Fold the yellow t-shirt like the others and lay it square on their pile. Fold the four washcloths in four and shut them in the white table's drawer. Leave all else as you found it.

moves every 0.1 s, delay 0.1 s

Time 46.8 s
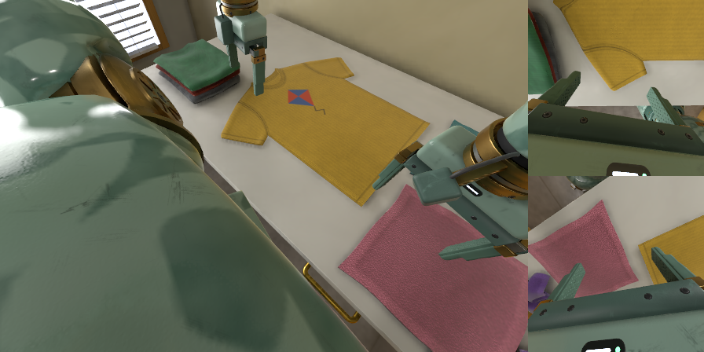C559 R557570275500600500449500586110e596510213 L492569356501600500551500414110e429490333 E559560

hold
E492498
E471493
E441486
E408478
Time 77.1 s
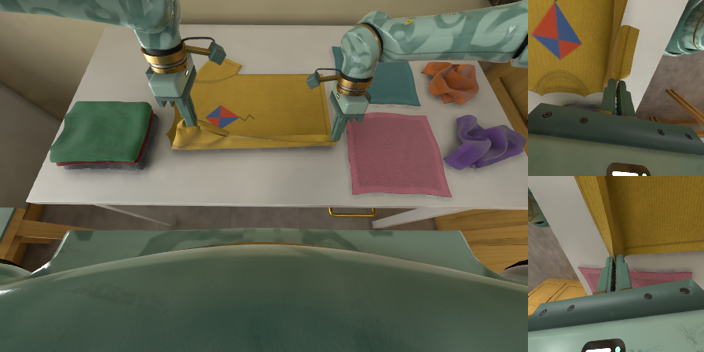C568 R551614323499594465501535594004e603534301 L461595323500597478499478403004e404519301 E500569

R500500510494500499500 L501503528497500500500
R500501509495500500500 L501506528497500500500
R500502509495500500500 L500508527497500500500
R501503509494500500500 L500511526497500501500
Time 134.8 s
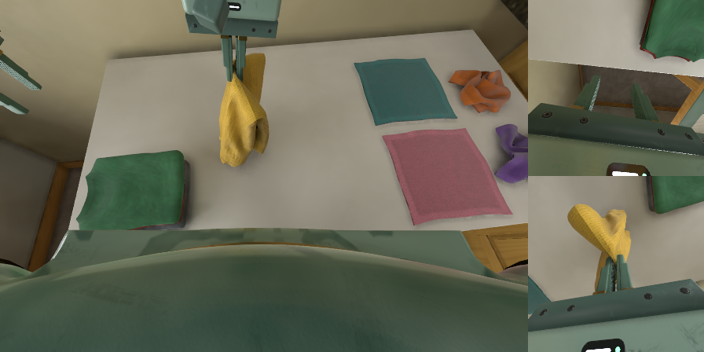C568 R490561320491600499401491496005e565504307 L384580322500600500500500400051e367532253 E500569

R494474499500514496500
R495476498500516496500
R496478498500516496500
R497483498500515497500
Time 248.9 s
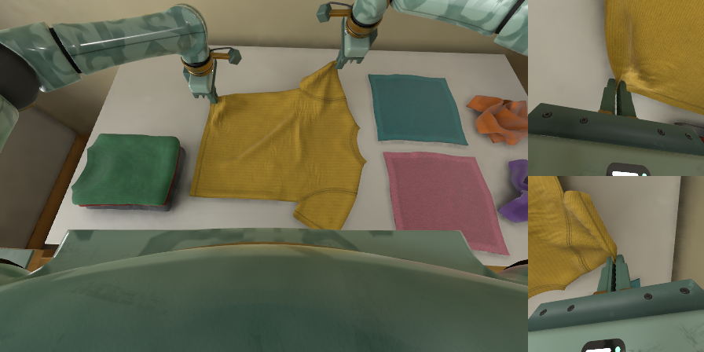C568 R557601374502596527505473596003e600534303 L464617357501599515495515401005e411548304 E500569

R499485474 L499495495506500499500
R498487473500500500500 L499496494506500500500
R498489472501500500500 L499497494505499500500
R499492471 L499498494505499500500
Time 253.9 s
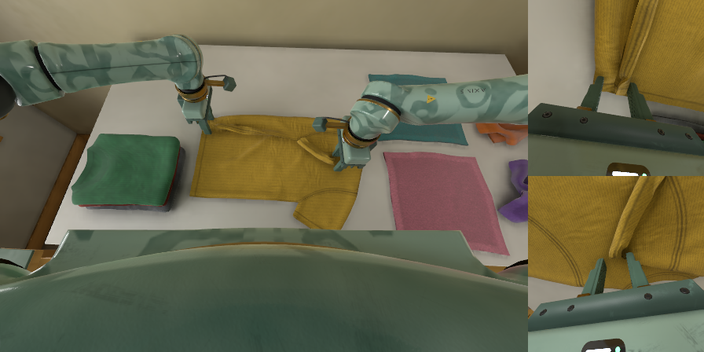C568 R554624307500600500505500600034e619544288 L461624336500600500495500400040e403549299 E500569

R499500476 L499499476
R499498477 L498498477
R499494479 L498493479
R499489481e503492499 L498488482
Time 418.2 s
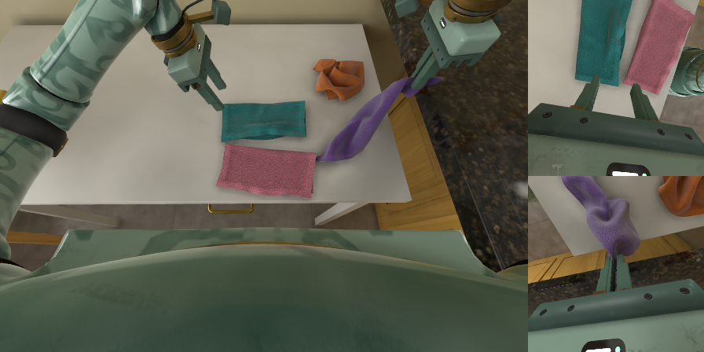C568 R579571330513599500501500600005e624511280 L478588332534594500499500400050e406569293 E500569

R485454497500500502500 L492498497500500493500
R484454497500500502500 L492498497500500493500
R482455497500500503500 L491498497499500492500
R479456497500500504500 L490498497499500491500
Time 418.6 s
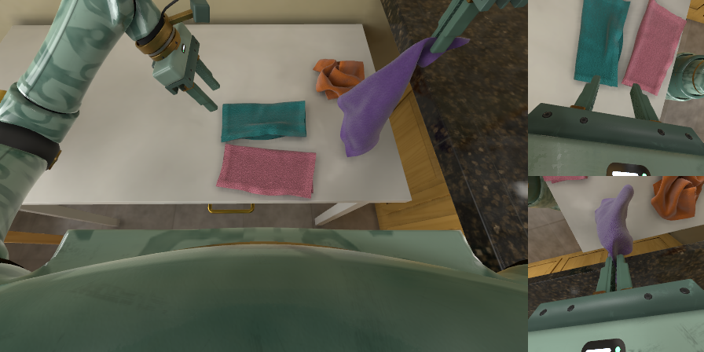C568 R573551329510600500501500600005e619502280 L475587331544590500499501400050e402572288 E500569

R475459497500500505500 L489498496500500491500
R471462497500500506500 L488497496500500490500
R464472496500500505500 L487497496500500490500
R457483496500500503500 L488497496500500491500
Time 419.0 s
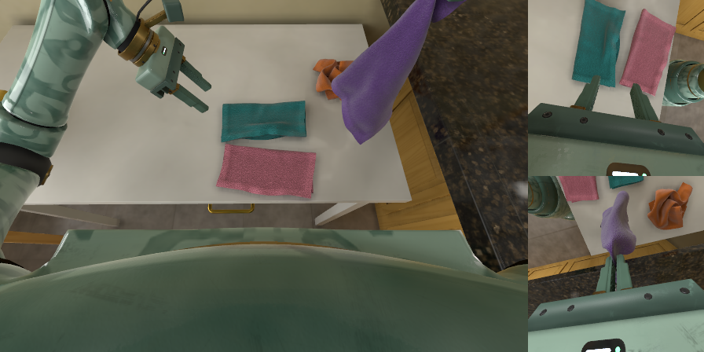C568 R561534327502600500501500600005e612495282 L470586330557582499499500400050e397576280 E500569

R453491497 L489498497500500492500e494509485
R451494498 L490498497500500492500
R451497498 L493498497500500493500
R454498498 L494498498500500494500
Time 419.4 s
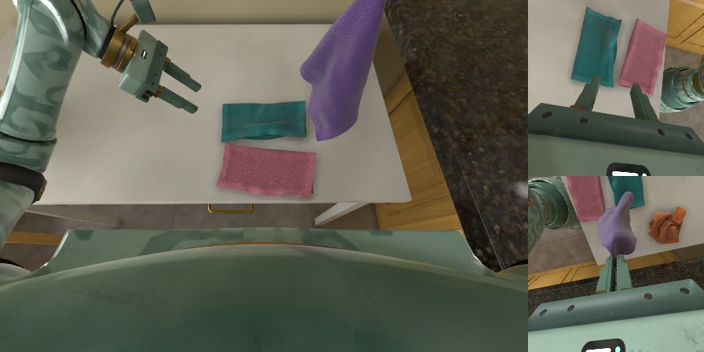C568 R541530326501600499501501600005e598491291 L465585328566575499499501400050e394579274 E500569

R464499499 L496499499500500496500
R474499499 L498499499499500497500
R487500499
hold
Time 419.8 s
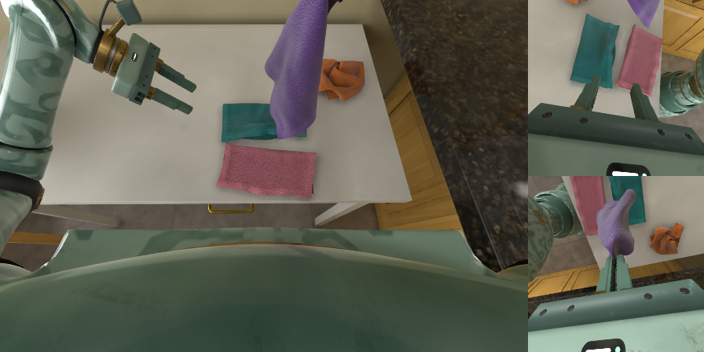C568 R527530326501600499501501600005e589490295 L464585328571571499499500400050e394580272 E500569

hold
L500500499
hold
hold
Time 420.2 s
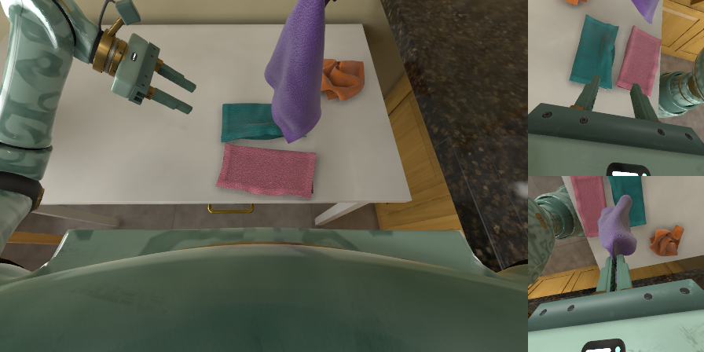C568 R526530326500600500501500600005e589491295 L464585328571571499499500400050e394580272 E500569

hold
hold
hold
hold
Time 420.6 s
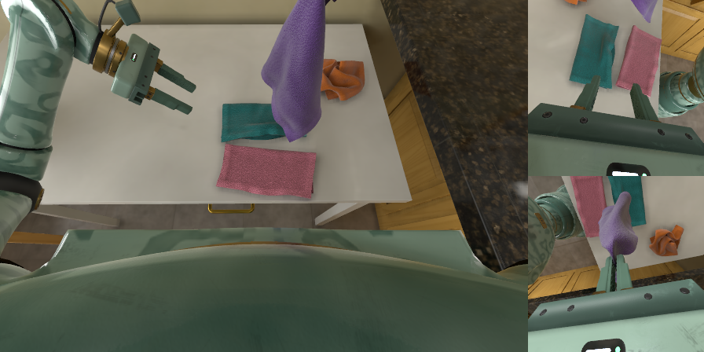C568 R526530326500600500501500600005e589491295 L464585328571571499499500400050e394580272 E500569

hold
hold
hold
hold
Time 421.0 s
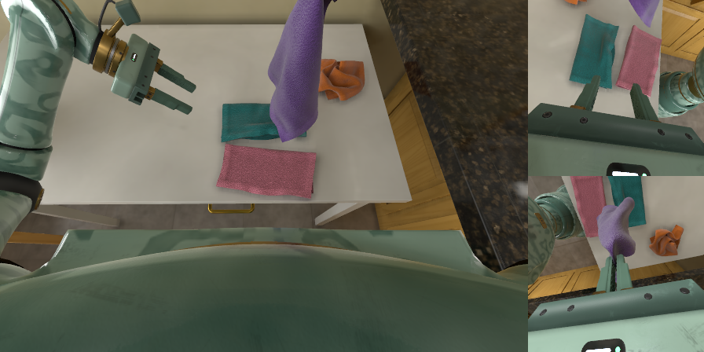C568 R526530326500600500501500600005e590490295 L464585328571571499499500400050e394580272 E500569

hold
hold
hold
hold
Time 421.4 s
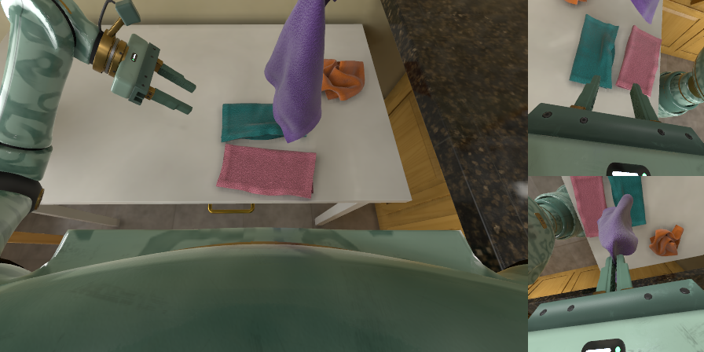C568 R526530326500600500501500600005e590490295 L464585328571571499499500400050e394580272 E500569

hold
hold
hold
hold
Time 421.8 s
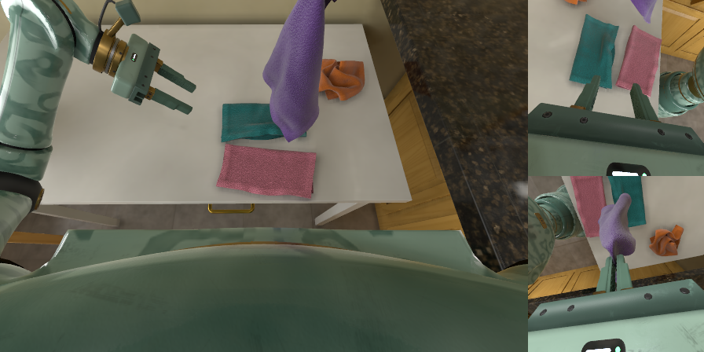C568 R526530326500600500501500600005e590491295 L464585328571571499499500400050e394580272 E500569

hold
hold
hold
hold
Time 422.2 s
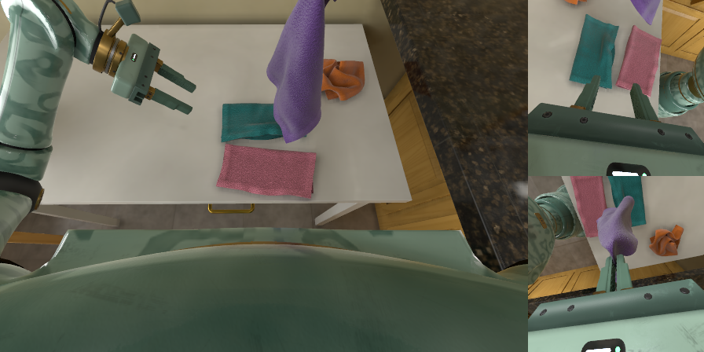C568 R526530326500600500501500600005e590491295 L464585328571571499499500400050e394580272 E500569

hold
hold
hold
hold
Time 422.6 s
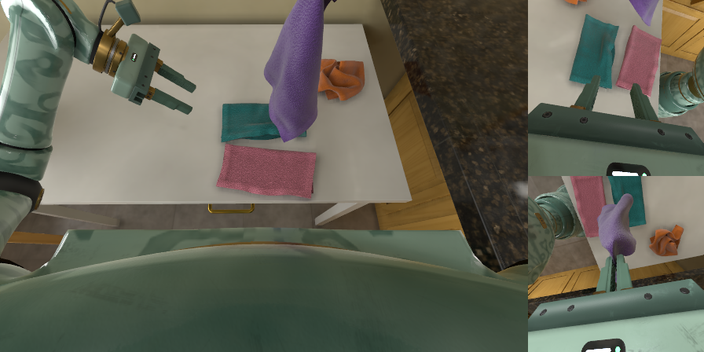C568 R526530326500600500501500600005e590491295 L464585328571571499499500400050e394580272 E500569

hold
hold
hold
hold
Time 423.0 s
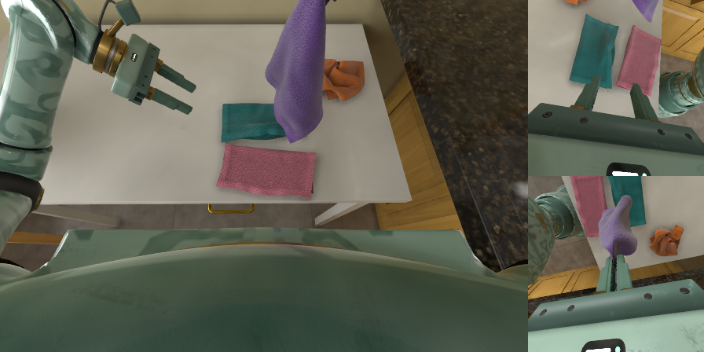C568 R526530326500600500501500600005e590491295 L464585328571571499499500400050e394580272 E500569

hold
B500502500
B500509500
B500518500
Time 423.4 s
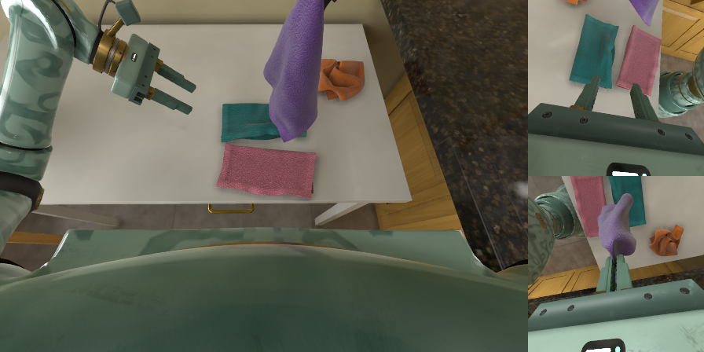C568 R526530326500600500501500600005e588491295 L464585328571571499499500400050e392580272 E500569

B499527499
B499535499
B499543499
B499548499
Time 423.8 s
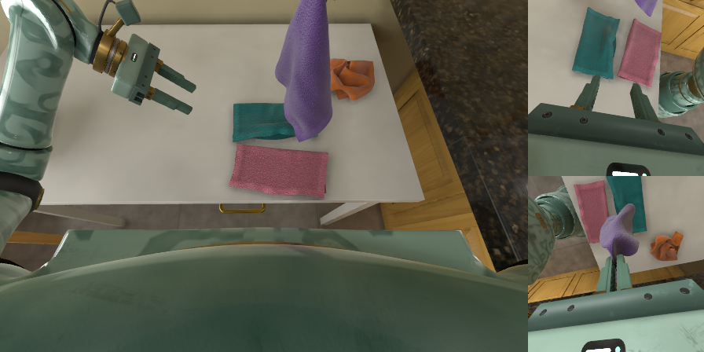C568 R526530326500600500501500600005e587491295 L464585328571571499499500400050e391580272 E500569

B499552499
B499555499
B499556499
B499556499
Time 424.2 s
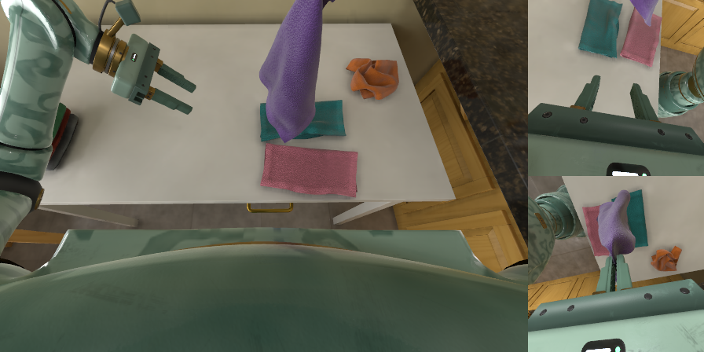C568 R526530326500600500501500600005e587491294 L464585328571571499499500400050e391580272 E500569

B499555500
B499552500
B499547499
B499540499
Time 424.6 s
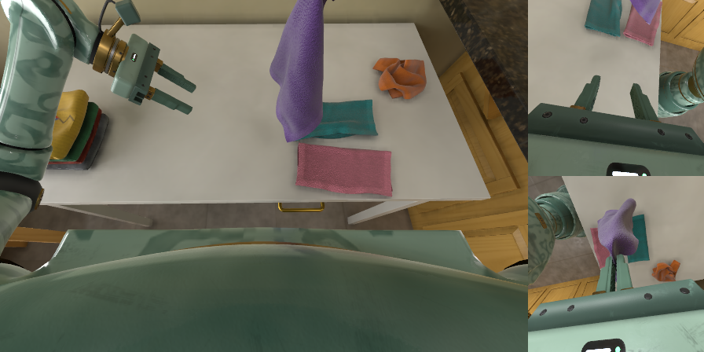C568 R527530326501600500501500600005e588490294 L464585328571571499499500400050e392580272 E500569

B499533499
B500525500
B500516500
B500507500
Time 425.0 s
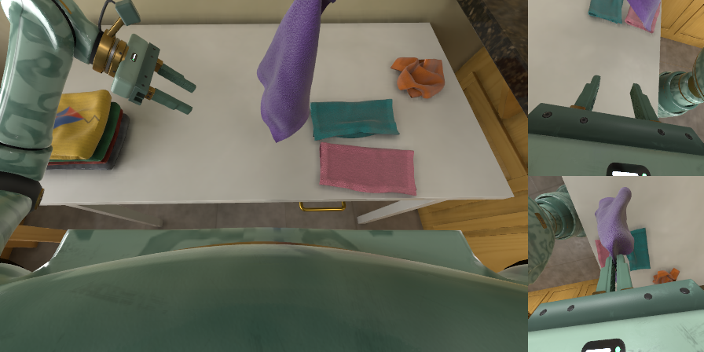C568 R527530326501600500501500600005e589490295 L464585328571571499499500400050e394580272 E500569

hold
hold
hold
hold
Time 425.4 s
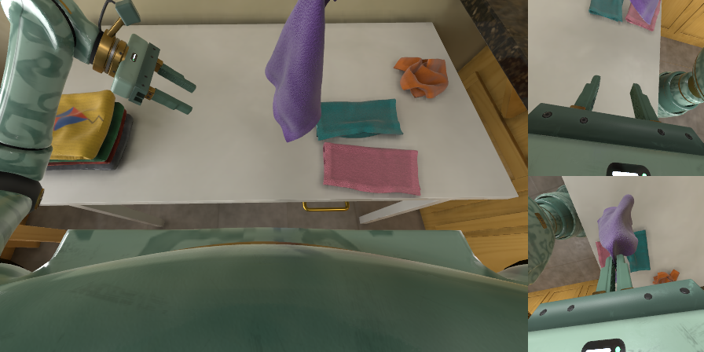C568 R526530326500600500501500600005e589491295 L464585328571571499499500400050e393580272 E500569

hold
hold
hold
hold
